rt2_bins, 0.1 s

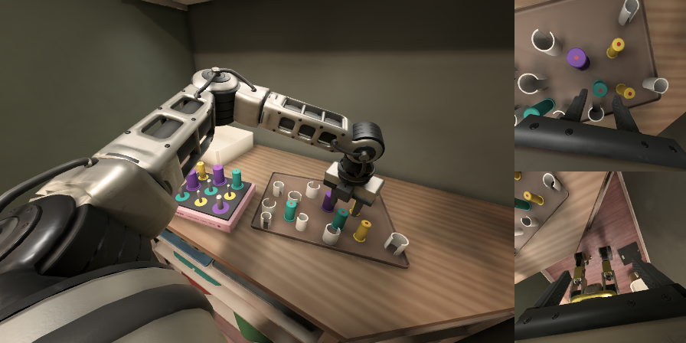R 317 -126 270, 0 0 -100, 0 -100 0, 110. L 506 125 99, 26 -1 -97, -3 -100 0, 45. Base. Head 44 34. Camera 104 62 434, 60 58 -56, 70 -72 0

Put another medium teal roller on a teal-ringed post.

0 128 128 128 128 128 128 0 130 128 121 128 128 128 150 128 128 128 128 128
